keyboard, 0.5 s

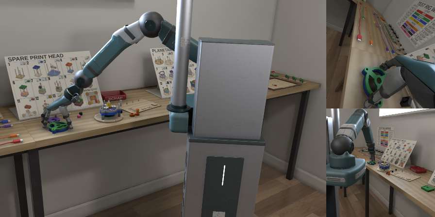R -425 542 1281, 0 100 0, -100 0 8, 96, tips 16 -9 124, 24 102 125, 6 107 125. Base. Camera 558, 1 33 94, 100 -4 0

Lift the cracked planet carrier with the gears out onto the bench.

> r14 middle 0 -4 1
